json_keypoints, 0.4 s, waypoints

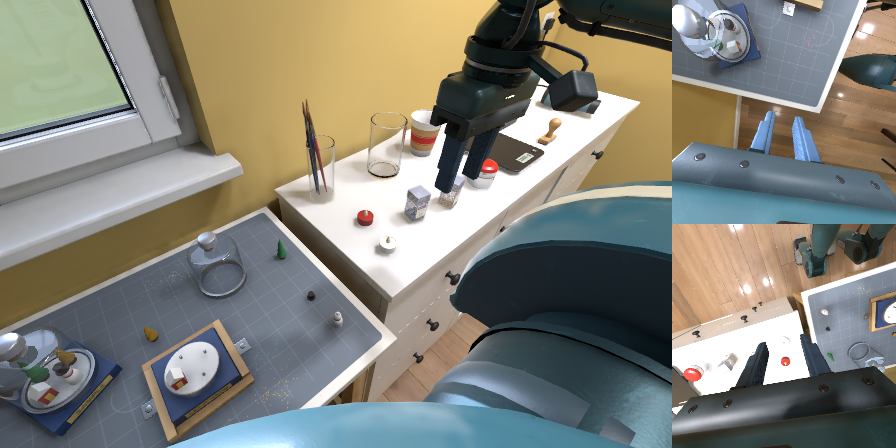R 259 -377 301, 0 3 -100, 4 100 3, 45. L 346 256 196, 0 0 -100, -100 -3 0, 26. Base. Camera 94 -50 530, 57 -44 -69, -61 -79 0
{"right": {"points": [259.0, -381.2, 420.9, 257.6, -409.7, 299.9, 260.5, -345.1, 302.0]}, "left": {"points": [346.0, 255.8, 316.3, 323.2, 255.1, 196.3, 368.9, 256.7, 196.3]}, "base": [0.0, 0.0, 0.000]}

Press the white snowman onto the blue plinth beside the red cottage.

{"right": {"points": [313.7, -324.8, 287.2, 306.4, -342.2, 164.3, 314.6, -278.4, 171.9]}, "left": {"points": [346.1, 255.7, 316.5, 323.3, 255.0, 196.5, 369.0, 256.6, 196.5]}}
